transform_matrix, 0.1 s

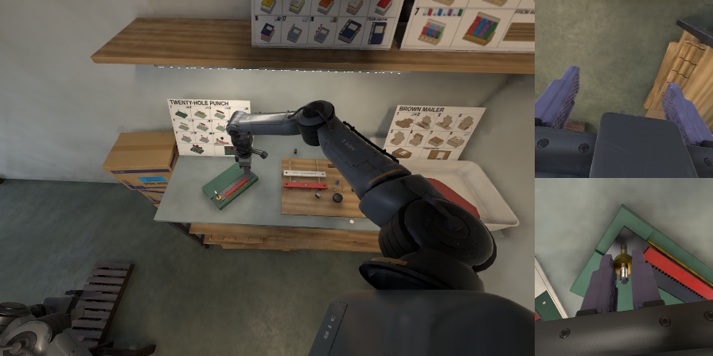R 569 -416 88, -1 0 -100, -56 83 0, 20. L 604 303 151, 0 0 -100, 58 -82 0, 94. Base. Camera 200 -57 813, 31 -44 -85, -82 -57 0
right matrix: -0.827 -0.562 -0.007 0.569 -0.562 0.827 -0.004 -0.416 0.008 0.001 -1.000 0.088; gripper: 0.020
left matrix: 0.818 0.576 0.001 0.604 0.576 -0.818 0.002 0.303 0.002 -0.002 -1.000 0.151; gripper: 0.094
base: 0.000 0.000 0.000

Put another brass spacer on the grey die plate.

right matrix: -0.827 -0.563 -0.006 0.569 -0.563 0.827 -0.005 -0.416 0.008 0.000 -1.000 0.065; gripper: 0.000
left matrix: 0.818 0.576 0.000 0.603 0.576 -0.818 0.002 0.303 0.002 -0.002 -1.000 0.151
